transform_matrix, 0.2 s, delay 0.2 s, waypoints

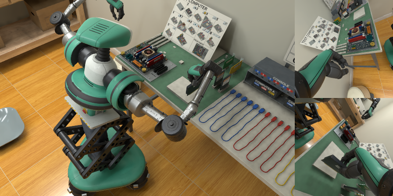R 439 -337 966, 26 3 -97, -1 100 3, 10, tips 15 33 124, 23 58 126, 6 59 125, -10 42 56, -22 42 51. L 456 368 1019, 0 1 -100, -49 87 1, 6, tips 15 -37 125, 23 -57 126, 6 -57 125, -10 -40 66, -21 -39 60. Base. Camera -412 -952 1964, 43 51 -74, 76 -65 -1
right matrix: -0.966 -0.008 0.257 0.439 -0.001 1.000 0.027 -0.337 -0.257 0.026 -0.966 0.966; gripper: 0.010; thumb: 0.015 0.033 0.124; index: 0.023 0.058 0.126; middle: 0.006 0.059 0.125; ring: -0.010 0.042 0.056; little: -0.022 0.042 0.051
left matrix: -0.871 -0.491 -0.004 0.456 -0.491 0.871 0.008 0.368 -0.001 0.009 -1.000 1.019; gripper: 0.006; thumb: 0.015 -0.037 0.125; index: 0.023 -0.057 0.126; middle: 0.006 -0.057 0.125; ring: -0.010 -0.040 0.066; little: -0.021 -0.039 0.060
base: 0.000 0.000 0.000

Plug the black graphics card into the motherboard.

right matrix: -0.966 -0.009 0.257 0.444 -0.002 1.000 0.027 -0.228 -0.257 0.025 -0.966 0.985; gripper: 0.000; thumb: 0.018 0.058 0.115; index: 0.021 0.045 0.121; middle: 0.005 0.048 0.120; ring: -0.011 0.043 0.056
left matrix: -0.877 -0.480 -0.006 0.456 -0.480 0.877 0.011 0.368 0.000 0.012 -1.000 1.019; thumb: 0.015 -0.036 0.125; index: 0.024 -0.058 0.126; middle: 0.006 -0.058 0.126
